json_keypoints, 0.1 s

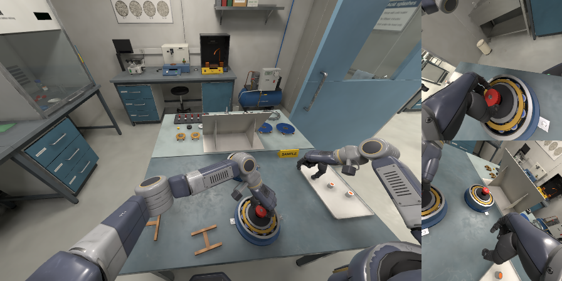R 461 -456 173, 0 0 -100, 82 58 0, 28, tips 15 17 124, 15 76 126, 6 43 74, -10 40 66, -21 39 59. L 347 -224 91, 0 1 -100, 61 79 1, 18, tips 15 -27 123, 15 -76 124, 6 -45 63, -10 -43 56, -22 -42 51. Base. Camera 118 -8 682, 75 -6 -66, -8 -100 0
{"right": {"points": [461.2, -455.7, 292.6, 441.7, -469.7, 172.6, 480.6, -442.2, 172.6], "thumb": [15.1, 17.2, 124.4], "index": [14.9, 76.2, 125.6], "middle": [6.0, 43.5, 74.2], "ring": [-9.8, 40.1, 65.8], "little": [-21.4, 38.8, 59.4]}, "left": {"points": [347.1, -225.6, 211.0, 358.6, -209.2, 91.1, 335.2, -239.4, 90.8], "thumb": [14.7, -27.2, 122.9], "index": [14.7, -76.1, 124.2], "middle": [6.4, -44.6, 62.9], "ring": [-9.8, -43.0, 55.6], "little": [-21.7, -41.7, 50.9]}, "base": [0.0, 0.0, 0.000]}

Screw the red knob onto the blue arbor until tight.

{"right": {"points": [461.4, -456.2, 292.3, 441.9, -470.1, 172.3, 480.7, -442.8, 172.2], "thumb": [15.2, 16.5, 124.4], "index": [14.8, 76.4, 125.6], "middle": [6.6, 43.9, 73.9], "ring": [-9.8, 40.0, 65.9], "little": [-20.8, 38.9, 58.9]}, "left": {"points": [347.2, -226.9, 211.4, 354.2, -216.6, 91.5, 340.0, -234.9, 91.3], "thumb": [19.0, -72.1, 99.1], "index": [25.5, -16.9, 91.2], "middle": [6.4, -44.7, 62.8], "ring": [-9.9, -43.2, 55.2], "little": [-21.3, -41.7, 50.9]}, "base": [0.0, 0.1, 0.000]}
